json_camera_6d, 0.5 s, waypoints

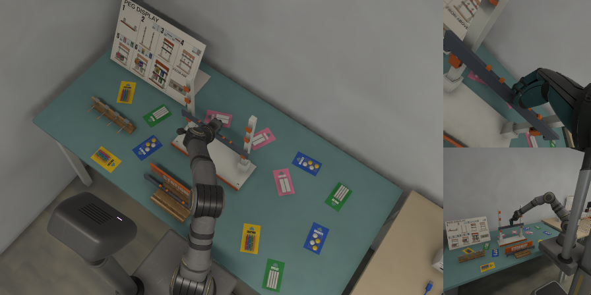R -26 -56 1679, 5 32 95, 59 -77 23, 3, tips 12 33 104, 19 48 106, 5 48 105. Base. Camera 2453, 4 -43 -90
{"arm": {"position": [-0.026, -0.056, 1.679], "rotation": [-0.805, -0.548, 0.228, 0.591, -0.773, 0.230], "gripper": 0.003, "thumb": [0.012, 0.033, 0.104], "index": [0.019, 0.048, 0.106], "middle": [0.005, 0.048, 0.105]}, "base": [0.000, 0.000, 0.000]}

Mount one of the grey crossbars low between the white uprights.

{"arm": {"position": [-0.019, -0.059, 1.695], "rotation": [-0.805, -0.550, 0.224, 0.592, -0.771, 0.235], "gripper": 0.000, "thumb": [0.015, 0.051, 0.096], "index": [0.017, 0.037, 0.102], "middle": [0.004, 0.040, 0.101]}, "base": [0.000, 0.000, 0.000]}
